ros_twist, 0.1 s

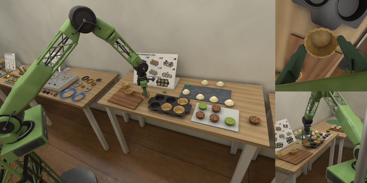R 901 -65 96, -1 0 -100, -41 -91 0, 74. Base. Camera 463 -936 822, 32 75 -58, 84 -50 -18

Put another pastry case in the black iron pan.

twist: {linear: {x: 0.158, y: -0.166, z: 0.021}, angular: {x: 0.00, y: 0.00, z: 0.00}}
gripper: {position: 0.064}
cmd_vel: {linear: {x: 0.000, y: 0.000}, angular: {z: 0.00}}
